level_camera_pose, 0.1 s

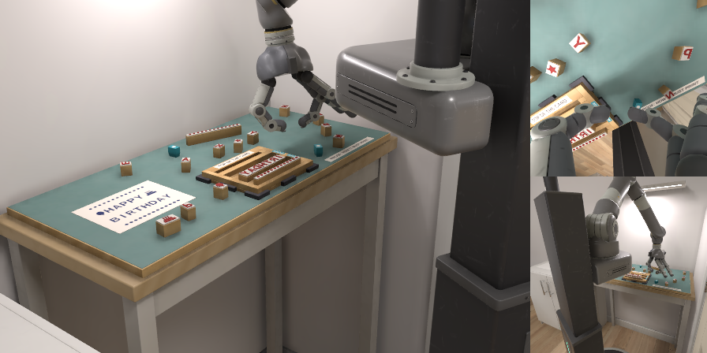R 51 452 1326, 14 99 -10, 95 -10 31, 27, tips 0 -26 157, 30 124 157, 0 24 160, -30 124 157. Base. Camera 1387, -1 39 92, 100 1 0
R513613582514599490595490531027t500500500i500500500m500500500r500500500 B500500500

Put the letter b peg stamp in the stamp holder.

R516613591515599499576489564027r500499500
